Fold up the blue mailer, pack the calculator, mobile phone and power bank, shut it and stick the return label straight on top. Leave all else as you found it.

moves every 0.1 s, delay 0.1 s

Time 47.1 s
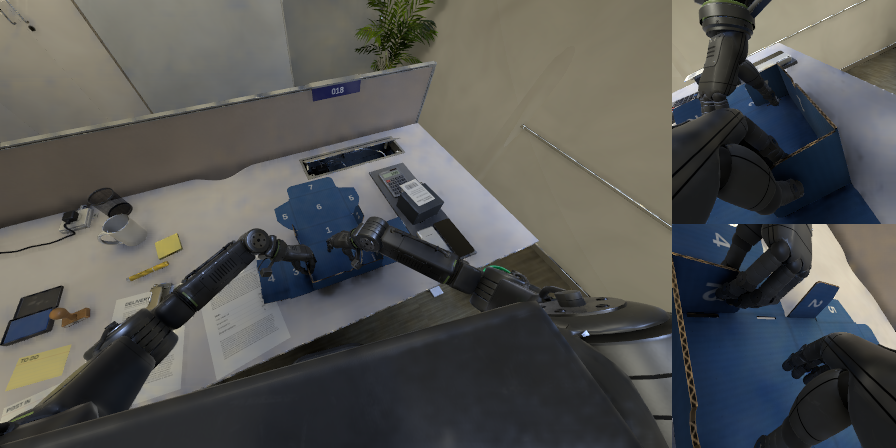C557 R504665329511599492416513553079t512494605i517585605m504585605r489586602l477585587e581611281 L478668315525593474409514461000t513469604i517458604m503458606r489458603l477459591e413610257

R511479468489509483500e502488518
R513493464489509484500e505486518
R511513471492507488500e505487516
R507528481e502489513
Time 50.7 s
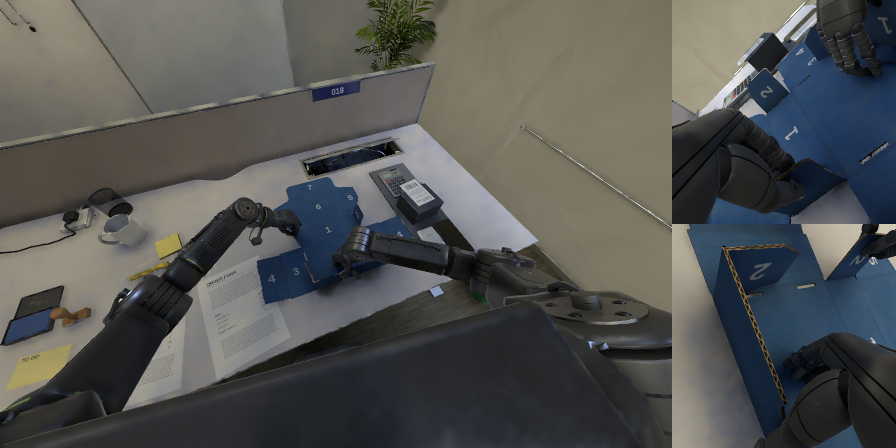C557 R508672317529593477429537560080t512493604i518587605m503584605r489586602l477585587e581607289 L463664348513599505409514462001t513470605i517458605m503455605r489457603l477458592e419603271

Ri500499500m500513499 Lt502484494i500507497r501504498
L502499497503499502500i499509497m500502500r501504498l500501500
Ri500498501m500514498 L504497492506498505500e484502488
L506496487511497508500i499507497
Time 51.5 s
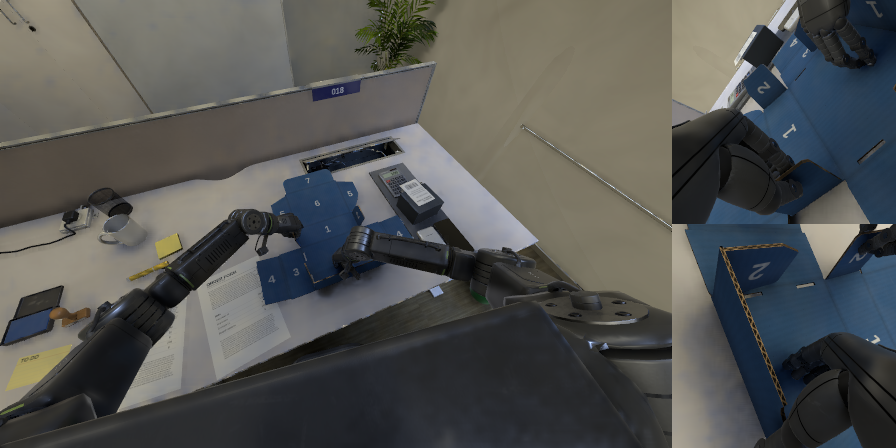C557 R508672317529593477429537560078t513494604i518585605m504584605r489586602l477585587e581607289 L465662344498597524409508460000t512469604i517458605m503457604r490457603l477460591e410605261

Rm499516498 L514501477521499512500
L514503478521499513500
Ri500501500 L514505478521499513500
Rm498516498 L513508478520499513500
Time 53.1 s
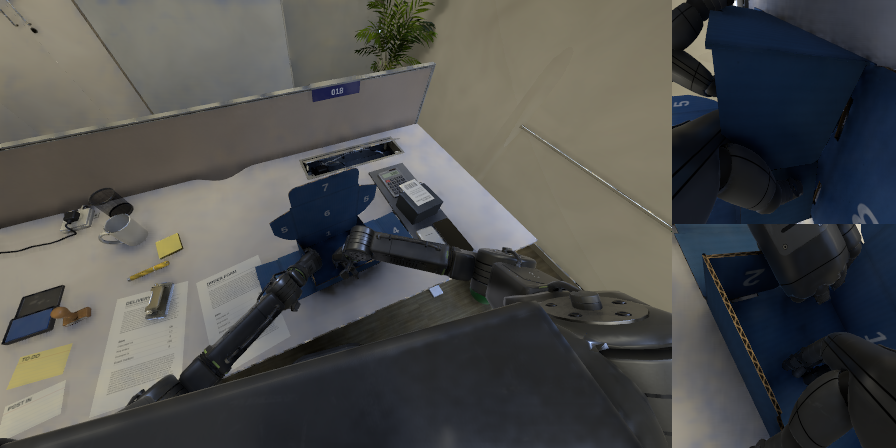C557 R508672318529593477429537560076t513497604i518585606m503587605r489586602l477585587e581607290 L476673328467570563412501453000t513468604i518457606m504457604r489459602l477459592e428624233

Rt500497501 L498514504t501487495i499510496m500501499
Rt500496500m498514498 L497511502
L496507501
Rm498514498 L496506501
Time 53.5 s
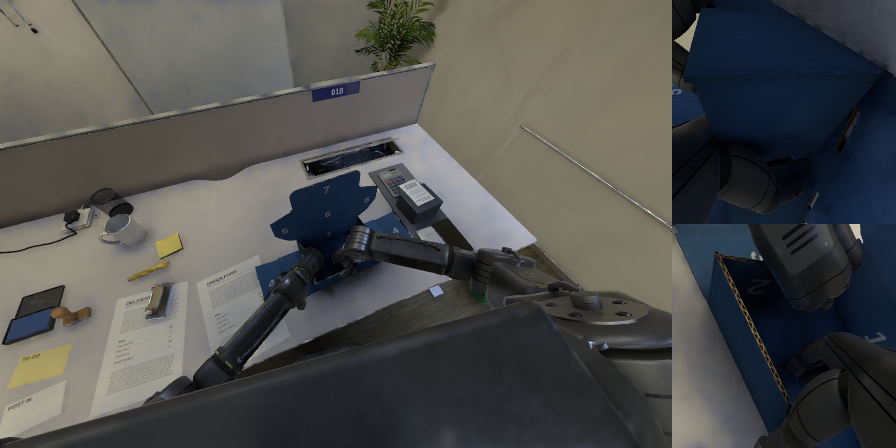C557 R508672318529593477429537560080t512494605i518585606m503587605r489586602l477585587e580607290 L477674329464571560414501448000t512467604i517456606m504457604r489459602l477460592e431625233

Rm498514498
L496506502
Rm498514498
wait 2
R498505499 L493506501501501501500
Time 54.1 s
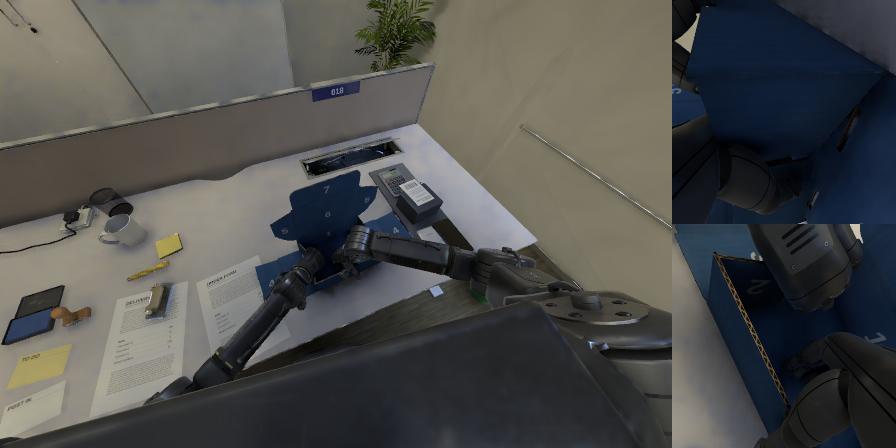C557 R508672318529593477429537560080t512493604i518585606m504586605r489586602l477585587e581607290 L476674329464571560414501448000t513467604i517456606m504457604r489459602l477459592e431625233

R494504497498502498500m497513498 L489506499
R486504493498503498500 L482506497500503501500
R479504490498504499500 L476506496500504501500
R473504486498505499500m500512498 L471506495501505501500
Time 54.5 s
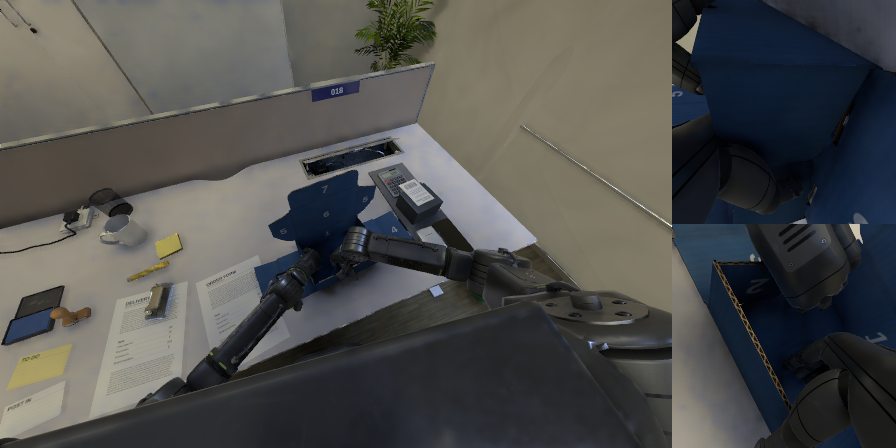C557 R504672316528593476430537562081t512492604i518585606m499589605r489586602l477585587e577608289 L473674327466572561413500451000t513467604i517456606m504456604r489458602l477459592e426624232

R470505483498506499500m503510498 L467506493501506501500
R468505482497506499500t501505501m505501500l500499500 L466507493502506501500
R467505481497506499500t501509502i500498500m505495501l499500500 L465507493502506501500
R468505482497506499500t500511502i500497501m505493502l499500500e473507502 L467506493502506501500
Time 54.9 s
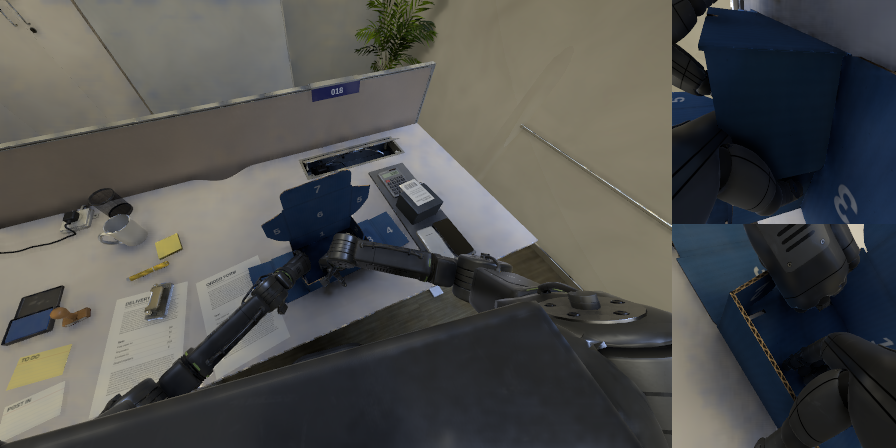C557 R495672311526593474435537567078t513497605i518584606m499590603r489586602l477585587e570612288 L465674325470572563410500457000t512470604i517460605m504457604r489457603l477457593e415620231

R471504483498505499500t500497499i500501499l500501500e475502507 L469506493502506500500
R477503487498504499500t500493499m504497502e480499510 L474506494501505500500t503483494i500505498m500501500
R483500490498503499500t500489497i500506498m503500502r500503500l501502499e485497510 L479507496
R490485493t500490497i500507498m504503502r500504500l500502499e493490517 L485508498t504483494
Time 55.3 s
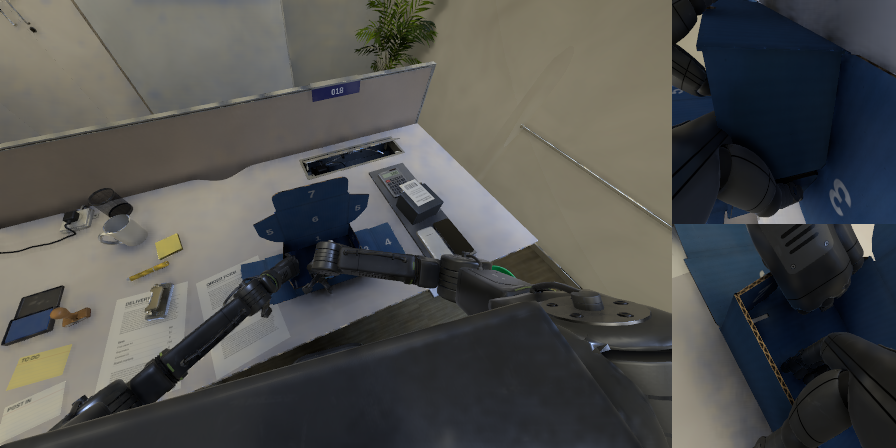C557 R487672307525593472439537570080t512492604i518582606m502585605r489586602l477586587e564613290 L458674323473571565407499463000t511471604i517461604m504457604r489456603l477456593e407615231

R495467494t500493498m504504502l500502499e501480526 L491509499
R498453496500495502500m503504500e509471533
R502446497502489506500t500501500m500502499e517468530 Lt503484494i499507497
R509446500504484509500t500503501m498501499e528469522
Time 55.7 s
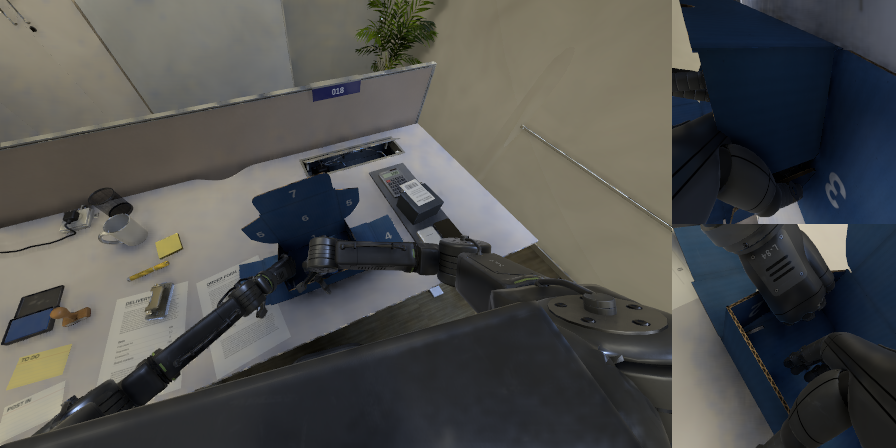C557 R486660305524594474435535568081t512486602i518589604m506590606r489590602l476588586e566605299 L457674322474571565407500463000t511470604i518459605m504457604r489457603l476459592e406615231

R517450505506481511500e538470513 Lt503484495
R528464514506480512500t500502501e550469504
R538479522506480513500e558468495
R545491527506480513500e561466488
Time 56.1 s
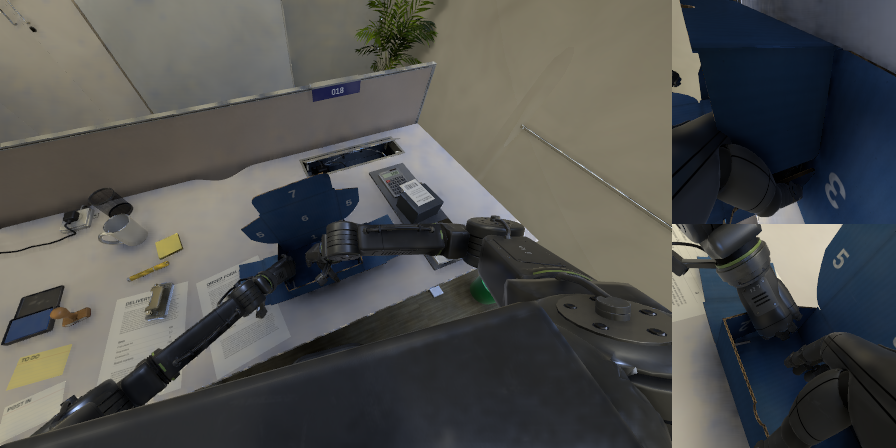C557 R493647309516598485418521554081t512489603i518589604m504590605r489590602l476588586e581595301 L456675322475572565407500463000t511470604i517459605m504457604r489457603l476459592e406614231

R548497529507480513500e558465484
R548499530507479513500
R548501530507479513500
R548501531507480514500
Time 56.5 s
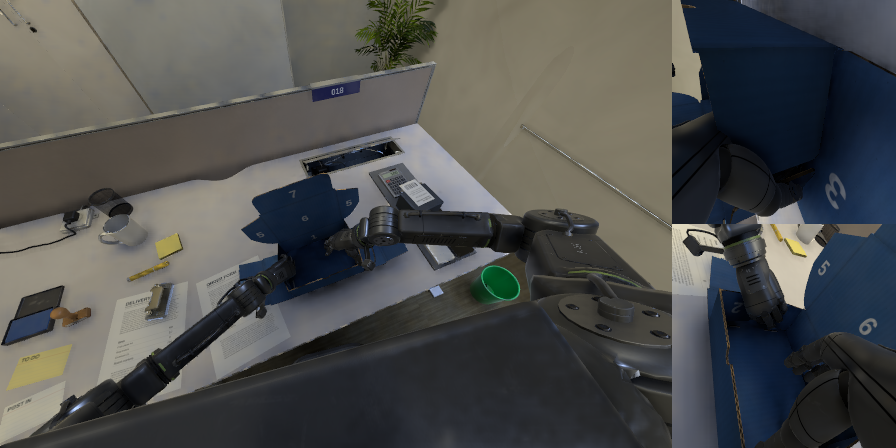C557 R508647319503600494406505533081t512489603i518589604m504590605r489590602l476588586e598584296 L456675322474572565407500463000t511470604i517460605m504457604r489457603l476459592e405614231

R548501532507482513500
R548502533507486511500
R547506532505491507500
R546512529
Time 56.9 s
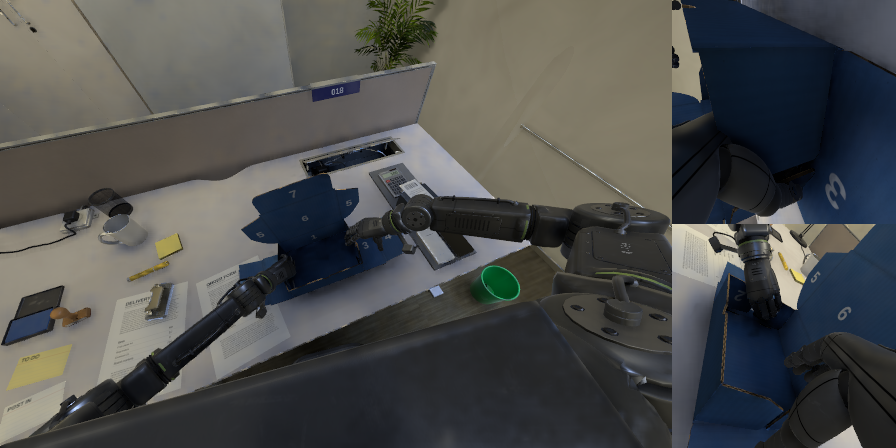C557 R524648330491600500402491516081t512489603i518589604m504590605r489590602l476588586e607575292 L456674322474572565407500463000t511470604i517460605m504457604r489457603l476459592e405614231

R545518526
R545523522
R542525520
R529519513
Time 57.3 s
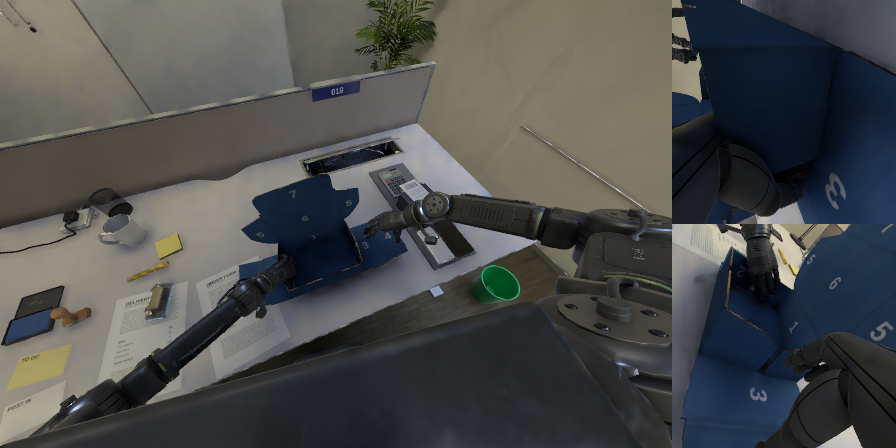C557 R539654338490599501402490514081t512489603i518589604m504590605r489590602l476588586e608577289 L456674322474572565407500463000t511470604i517460605m504457604r489457603l476459592e405614231

R515510507
hold
hold
hold
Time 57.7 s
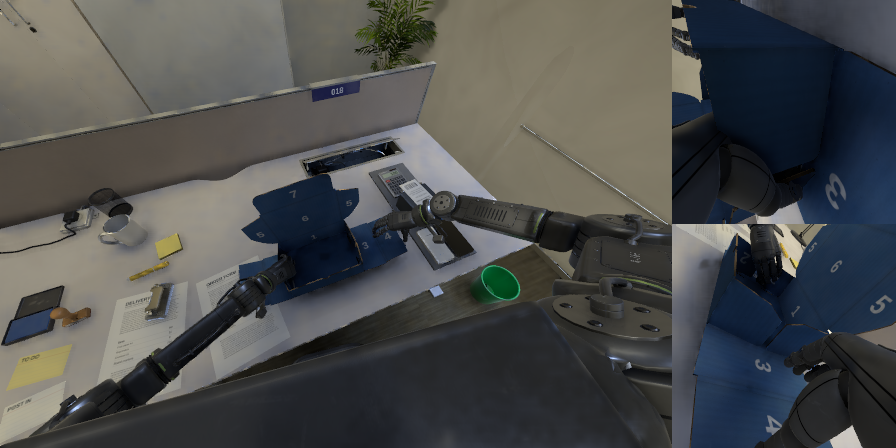C557 R543657340490599501402490514081t512489603i518589604m504590605r489590602l476588586e608578288 L456675322474572565407500463000t511470604i517460605m504457604r489457603l476459592e405614231

hold
hold
hold
R498501500
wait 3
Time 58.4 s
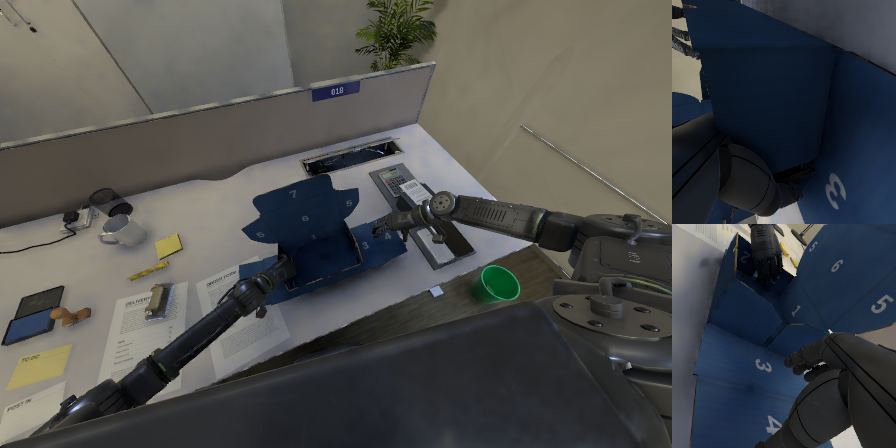C557 R542657340490599501402490514081t512489603i518589604m504590605r489590602l476588586e608578289 L456674322474572565407500463000t511470604i517460605m504457604r489457603l476459592e405614231

hold
Rm500499500
Ri498500500m500485499r500494501l500499501
Ri497500500m500462489r500468497l501483506
Ri496500499m501451469r502447475l504457499
Rm501464462r502453458l506447476
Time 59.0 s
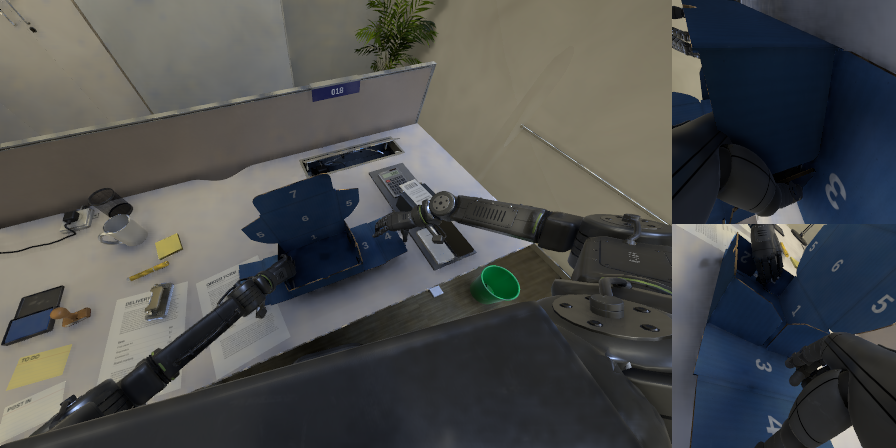C557 R542657340490599501402490514070t512489603i515588604m504554595r489558599l477569592e608578289 L456674322474572565407500463000t511470604i517460605m504457604r489457603l476459592e405614231

Rm501483471r502475461l504464461
Rr501494478l502486466
Rm501498494l500499485
Rm501499496r500500495l501500495
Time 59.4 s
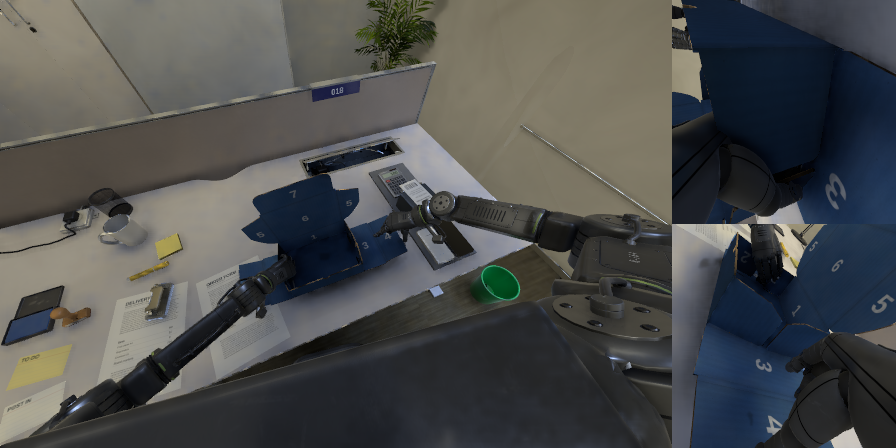C557 R542657340490599501402490514060t512489603i513585605m505537566r491533560l482532553e608578289 L456674322474572565407500463000t511470604i517460605m504457604r489457603l476459592e405614231

R503500503500499502500t500506501i499495499r500501496l501500497
R509502510501499505500t500509500i499489492
R515504516501498509500t500512496i499488491
R518504521502498511500t500513489i500489487
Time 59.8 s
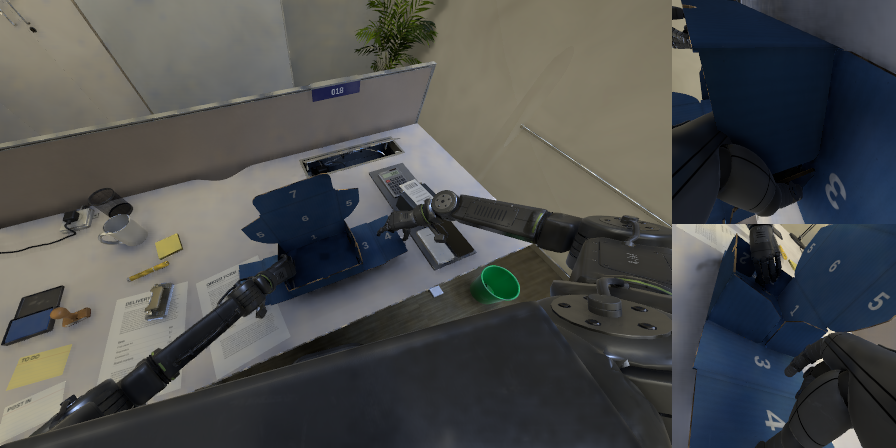C557 R545658342485599502402485513045t513498603i512574600m506536563r491534556l482532550e607580288 L456674322474572565407500463000t511470604i517460605m504457604r489457603l476459592e405614231

R518506521502498512500t500512487i500497494
R517509520502498511500t500507491i500497495
R513514516502498511500t500504495i500498498e482520507
R508519511502498511500t500500501m500500499r500500499e478523508
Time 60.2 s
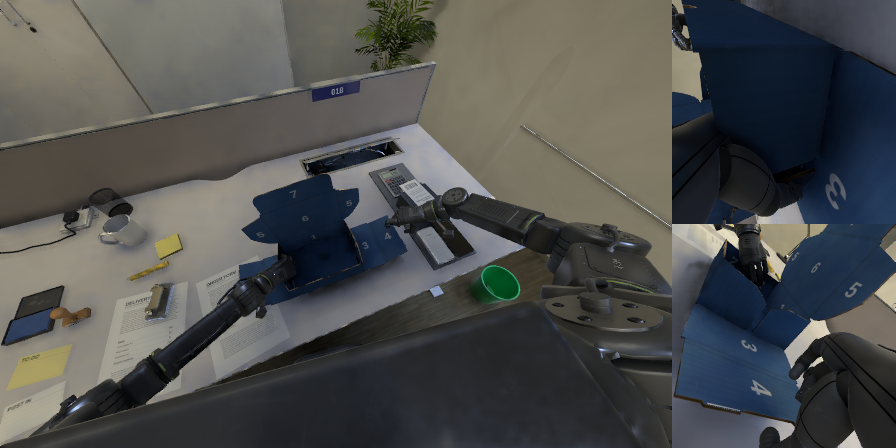C557 R550661349472596503405472510031t513510591i513569592m506536563r491534556l482532550e603586289 L456674322474572565407500463000t511470604i517460605m504457604r489457603l476459592e405614231

R500521505501499510500t500504501i501495499m500500498r500500498l500501499
R490520499501499507500t499500500i500499500m499500500r500500499l500501500
R482516495t500504498i500496499m500500499l500500499
R476510492t500500498i499502500m500500501r500500501l500500501
